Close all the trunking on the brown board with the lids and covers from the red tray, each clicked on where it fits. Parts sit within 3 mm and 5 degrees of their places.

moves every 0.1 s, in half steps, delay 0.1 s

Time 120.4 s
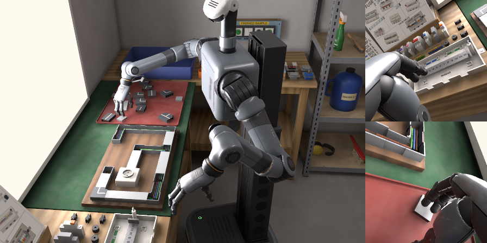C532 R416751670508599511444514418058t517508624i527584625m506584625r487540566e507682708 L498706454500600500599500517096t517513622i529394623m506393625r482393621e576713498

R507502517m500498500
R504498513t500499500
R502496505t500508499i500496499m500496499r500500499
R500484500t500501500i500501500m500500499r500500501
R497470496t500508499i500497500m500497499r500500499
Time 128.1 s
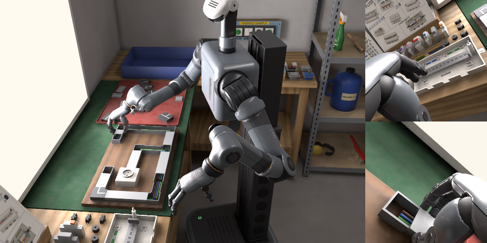C532 R413750618499600499400499506035t516521623i526573624m506572624r486543556e500713683 L498706454500600500599500517096t517513622i529394623m506393625r482393621e576713498

R499534502
R502536501
R501538503
R501538503
R501532503
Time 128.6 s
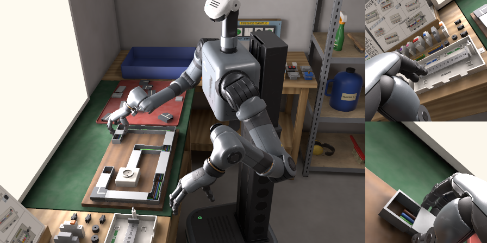C532 R413752618498600498400498506035t516520623i526572624m506571623r486543556e501714682 L498706454500600501599500517096t517513622i529394623m506393625r482393621e576713498

R504520502
R504510502
R501500503
R501492503
R502492501
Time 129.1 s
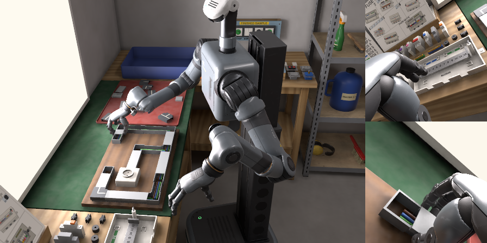C532 R413751618499600498400499506035t516520623i526572624m506571624r486543556e500714682 L498706454500600501599500517096t517513622i529394623m506393625r482393621e576713498

R502494501
hold
hold
R502502501498502499500
R502506501
R500508500
